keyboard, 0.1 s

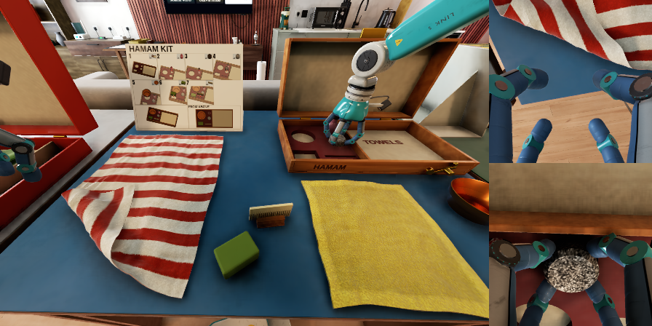R 297 286 437, 0 100 0, -70 0 -72, 41, tips 0 -26 123, 27 0 123, 0 28 123, -27 0 123. L -312 154 130, 0 100 0, 85 0 53, 55, tips 0 34 123, 34 0 123, 0 -34 123, -34 0 123. Base. Head -14 42. Camera 325, 0 67 74, 100 0 0

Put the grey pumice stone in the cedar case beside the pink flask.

R> z6 thumb 0 -2 0 index 2 0 0 middle 0 2 0 ring -2 0 0
